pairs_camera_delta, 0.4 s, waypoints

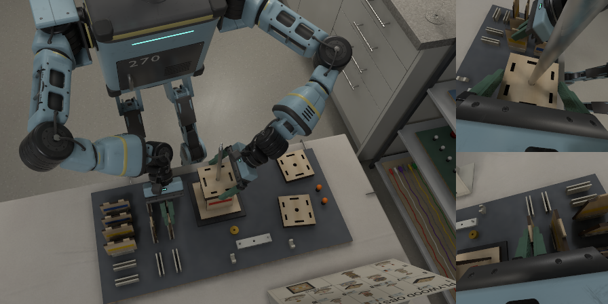R -175 203 1230, 13 95 28, -96 19 -19, 7. L -29 81 1242, -73 51 46, -26 -83 50, 110. Base. Camera 1250, 7 -53 -84

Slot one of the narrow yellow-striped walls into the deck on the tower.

R: position x=+0 y=+0 z=-1 rotation rx=-0.4 ry=+0.1 rz=-0.2 grip=-7 | L: position x=+35 y=-20 z=-16 rotation rx=+0.2 ry=-0.1 rz=-0.5 | base forward=+0 left=+0 turn_left=+0.0
